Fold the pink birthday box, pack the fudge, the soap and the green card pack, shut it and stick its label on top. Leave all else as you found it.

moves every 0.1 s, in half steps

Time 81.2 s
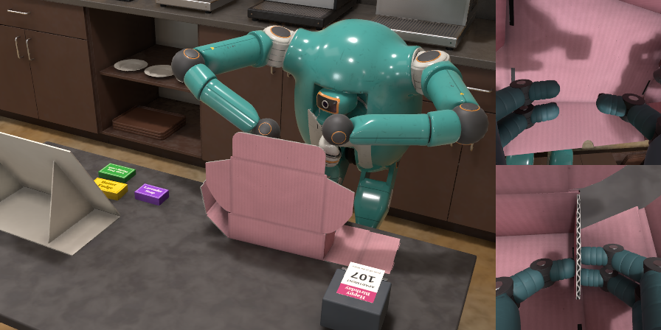C528 R494721585468576443409492541000t500490629i512507629m488505630e460648661 L539710581475596515405472516032t500525630i512477631m488476630e627651577

L531458494533452525500t500498500
L531458494533452523500t500500499i500502499
L529460494534452521500t500499500i500501500
L525466493536454519500t500499499i500502500m500502500e573498516
L517480492543460514500t500501500i500500501m500500501e549506513
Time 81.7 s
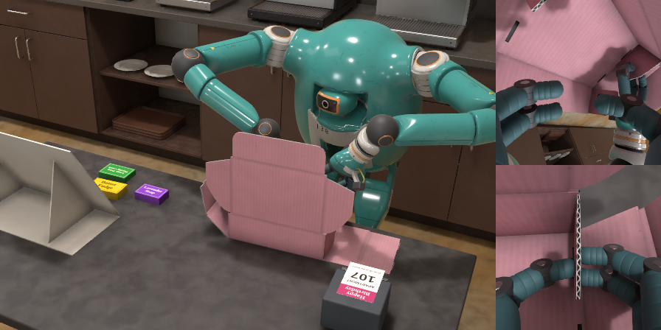C528 R494721585468576443409492541000t500490629i512507629m488505630e460648661 L546699580447581526417458463027t500523629i512479630m488478630e649652580

L511494491552466507500t500499500i500499500e525518507
L506502489554470503500i500499500
L506504489554472501500t500499500
L505506493556472502500
L505506493556470502500
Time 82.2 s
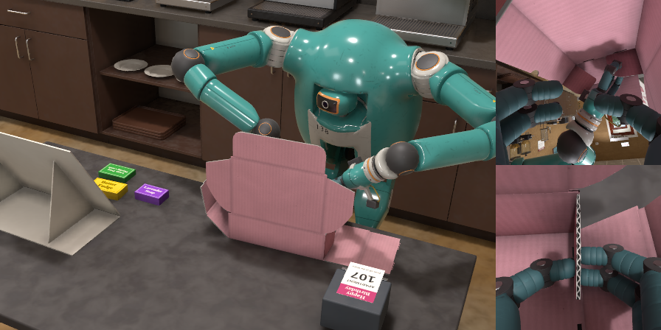C528 R494721585468576443409492541000t500490629i512507629m488505630e460648661 L548699578435561546435486425028t500523629i512478631m488478631e654658582

L505506491556470502500
L507504491554470501500
L507504493554470501500
L505506493554472503500
Ri500489496m500490493 L503512490550474507500
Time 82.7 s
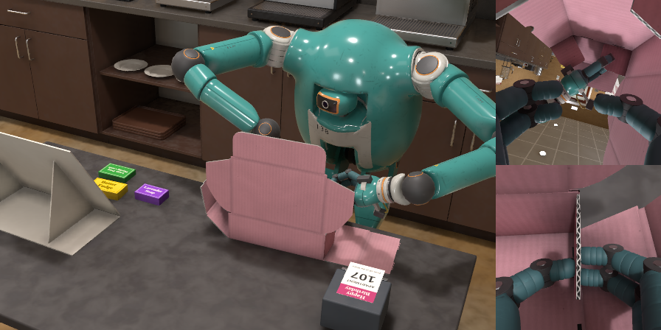C528 R494721585468576443409492541000t500490629i512507629m488505630e460648661 L549699576422537550456524414028t500523629i512478631m488478631e659667585

L500520488543478510500
L498522486530484514500
L496524487518490515500
L497522492509494509500
L498518498506498503500
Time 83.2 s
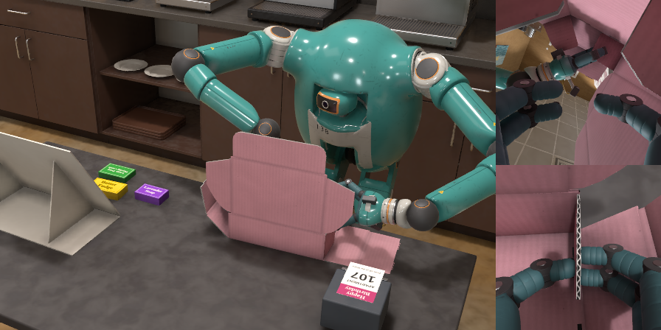C528 R494721585468576443409492541000t500490629i512507630m488505630e460648661 L548705573412515546464542417028t500523629i512478631m488478631e660678588

L498516500
L498516500502500498500
L500510498
hold
hold
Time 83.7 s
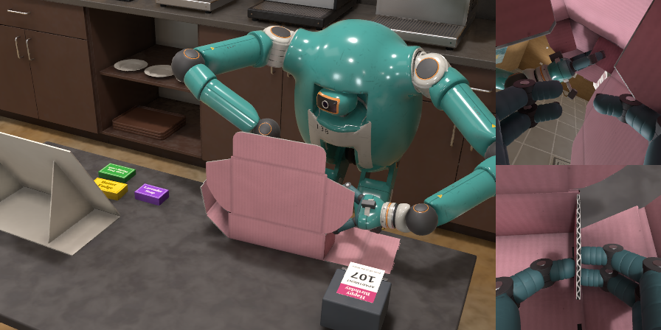C528 R494721585468576443409492541000t500490629i512507630m488505630e460648661 L548707573412515546464543417027t500522629i512478631m488478631e659679588

hold
L500506500t500501501
L500510500
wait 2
Lt500503500
hold
Rt500509493i500492497m500492494
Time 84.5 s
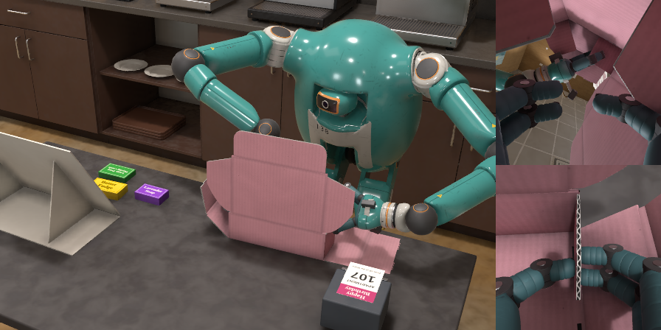C528 R494721585468576443409492541000t500490629i512507630m488505630e460648661 L548707574412516546464542417027t500522629i512478631m488478631e659679588

Rt500503498i500497499m500497498 Lt500503501
Rt500499500i500501500m500501500
Rt500498500i500502500m500502500 Lt500504501
Rt500497500i500503500m500504500
Rt500496500i500504500m500504500 Lt500504501
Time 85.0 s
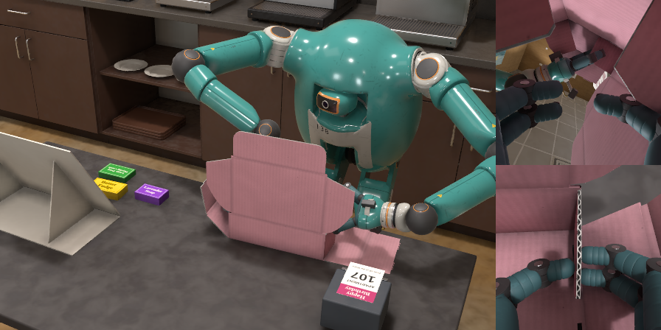C528 R495722585468576444409492541004t500488629i512509630m488508631e460648661 L548707573412516545464542417028t500523629i512478631m488478631e659679588

Rt500489500i500511500m500513500
Rt500492501
Rt500495500m500511500
Rt500499500m500508500
hold
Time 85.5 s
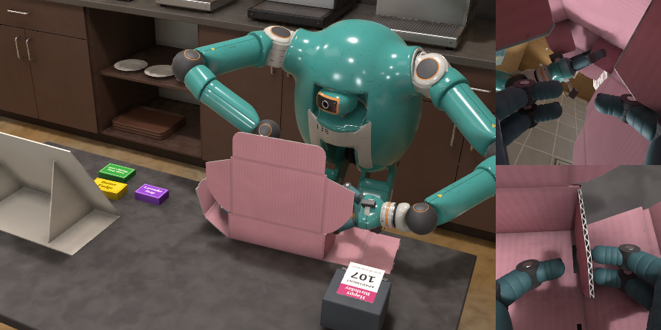C528 R494722585468576444409492541025t500479629i512520630m488522630e460649661 L548707573412516545464542416028t500523629i512478631m488478631e659679588

hold
R500500500500500502500t500497500i500503500m500504500
R503490505504496513500
R508478513511494524500t500496500i500504500m500503500e521472477
R513464522514496530500t500496500i500504500
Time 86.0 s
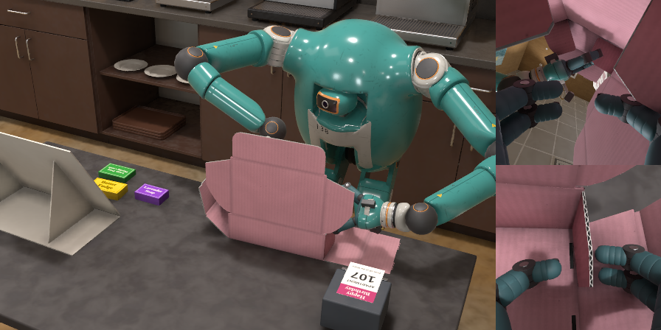C528 R495718587460575447410479538032t500476629i512523630m488526630e463646658 L548707573412516545464542416029t500524630i512478631m488478631e659679588

R516454532516498532500
R518442549519500523500m500499500 Lt500502501
R518436561519502509500m500499500
R522452576517506496500
R529476587515510492500e494472511
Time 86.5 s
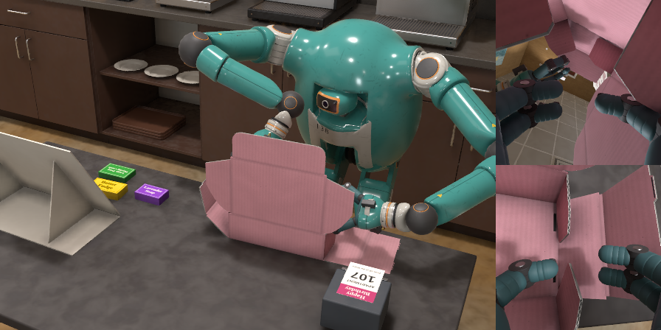C528 R501705604451577459413463534036t500473629i512526630m488526630e466635656 L548707573412516545464542416029t500524630i512478631m488478631e659679588

R529494581511510491500
R526502564507508493500 Lt500501500
R513504536
hold
hold
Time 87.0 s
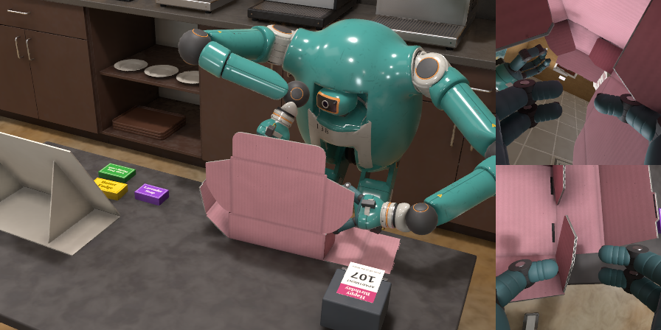C528 R505704616453580464414465536036t500473629i512526630m488526630e466633657 L548707573412516545464542416028t500523630i512478631m488478631e659679588

R500502498
R500504498500500498500
R497512492499500492500
R494524485496502485500t500504500i500496500m500496500
R493534481493502479500t500505500i500495500m500495500
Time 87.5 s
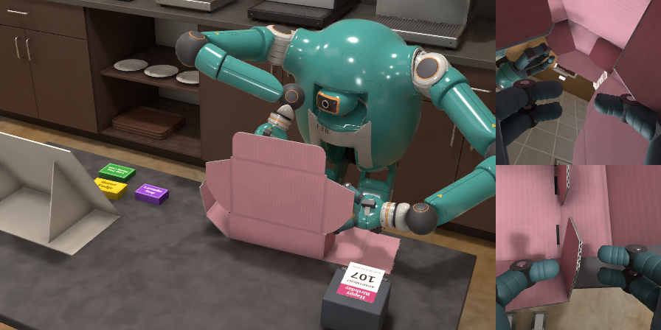C528 R505708614458583463412473538032t500475629i512524630m488524630e464635659 L548707573412516545464542416028t500523630i512478631m488478631e659679588

R493536481490500472500i500495500m500495500
R494530485488500470500t500503500i500495500m500495500
R495522489490500472500i500495500m500495500
R497512494492498483500t500502500i500495500m500495500
Rt500503500i500495500m500495500
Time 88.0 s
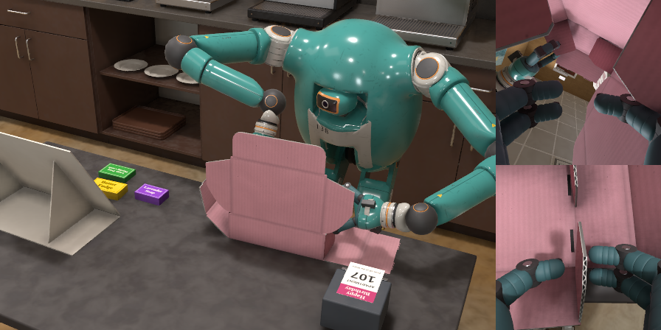C528 R504714610477586455408495539020t500479629i512516630m488516630e455641669 L548707573412516545464542416028t500523630i512478631m488478631e659679588

Rt500504500i500495500m500495500
Rt500504500i500495500m500495500
Rt500504500i500495500m500495500
Rt500504500i500495500m500495500
Rt500504500i500495500m500495500
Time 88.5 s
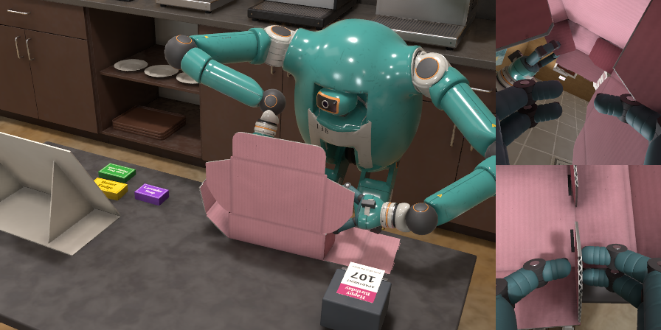C528 R504714610477586455408495539007t500485630i512509631m488509630e455641669 L548707573412516545464542416028t500523630i512478631m488478631e659679588

Rt500504500i500495500m500495500
Rt500505500i500496500m500496500
Rt500505500i500497500m500497500
Rt500502499i500498499m500498499
Rt500506495i500494496m500494496
R500502498t500511491i500490493m500490493
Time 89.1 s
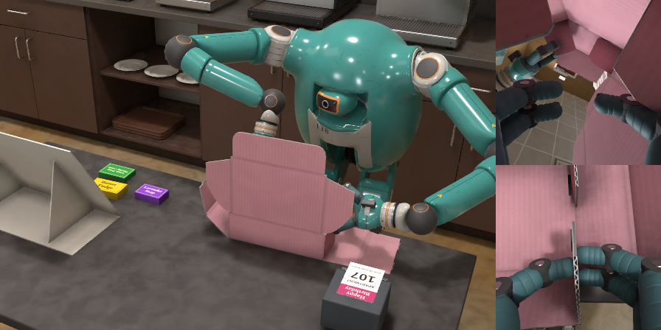C528 R504714610477586455408495539000t500489630i512506631m488505631e455641669 L548707573412516545464542416028t500523630i512478631m488478631e659679588

R501502496502500500500t500512491i500490493m500490493 Lt500502500
R501502492512496502500t500512492i500489494m500489494
R502504486522492503500
R499508480533494498500
R493512475540496491500e520486474
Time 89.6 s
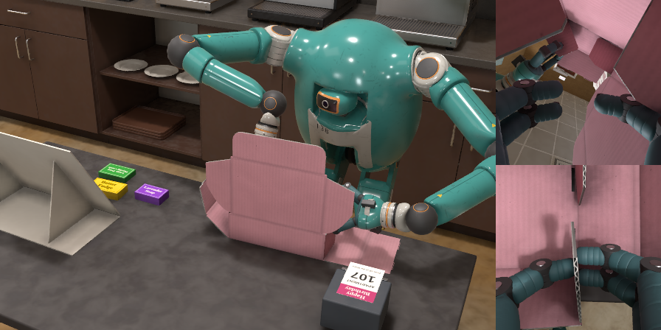C528 R504715608478592468406489534000t500490629i512505630m488505630e457640666 L548707573412516545464542416028t500523629i512478631m488478631e659679588

R489516474542500488500
R489518474542504486500
R489522476543506484500
R491524477538504485500 Lt500502501
R493526479528504488500 L500512500498500502500
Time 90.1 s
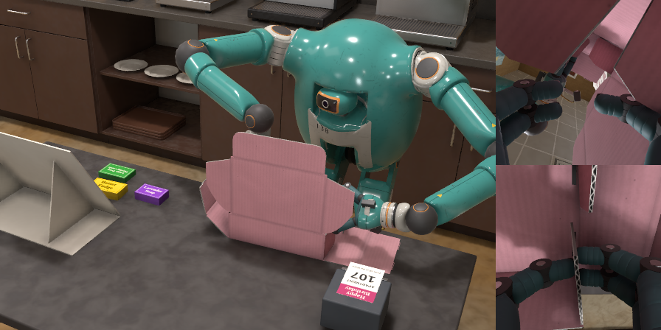C528 R502718602492600505405491531000t500490629i512505630m488505630e464642657 L548707573412516546464542416028t500523629i512478631m488478631e659679588

R493526481515502494500 L501516504489498505500
R495520489 L503518506483498508500
R499512496500502500500 L505518507483498510500
L505518507483498508500
L503516506485496508500
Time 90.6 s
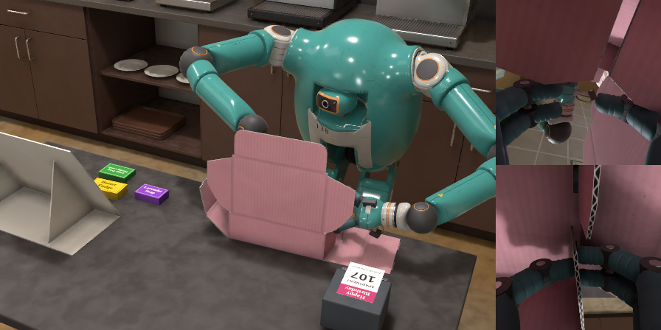C528 R501720600496599512405492531000t500490629i512505631m488505630e466645654 L549710575411518541464525410029t500524630i512478631m488478631e662681590

L501514504487498506500
L502514502487500506500
L502512500487500506500t500499500
L502512500489500507500
Ri500489492 L500510500494500503500
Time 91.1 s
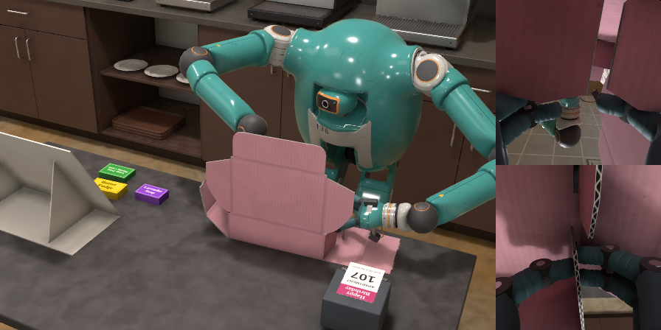C528 R501720600496599512405492531000t500490629i512505631m488505630e466645654 L549712575409517538463510407030t500525630i512478631m488478631e664684592

L502512502
L502512502t500498499
hold
Rt500509494i500491494m500491496
Rt500503498i500497498m500497499
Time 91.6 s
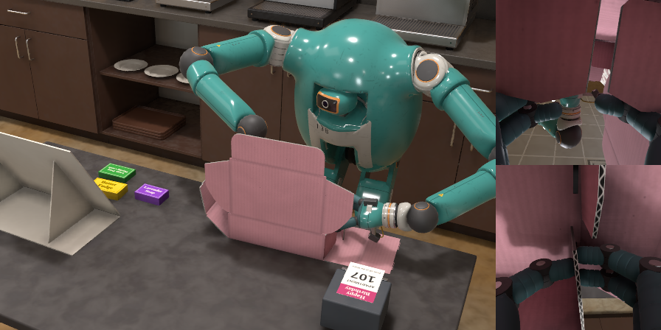C528 R501721600496599512405492531000t500490629i512505631m488505630e466645654 L549712575409518538463510407029t500523629i512478631m488478631e664683592

Rt500499500i500501500m500501500
Rt500498500i500502500m500502500
Rt500497500i500504500m500503500 Lt500499500
Rt500496500i500504500m500504500
Rt500489501i500513500m500513501
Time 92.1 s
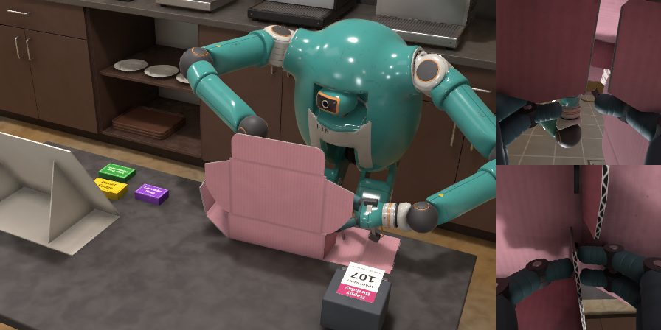C528 R501721600496599512405492531005t500486629i512508631m488509630e466645654 L549712575409518538463510407028t500523629i512478631m488478631e664683592

Rt500492501m500511501 Lt500499500
Rt500496500
hold
Li500501501
hold
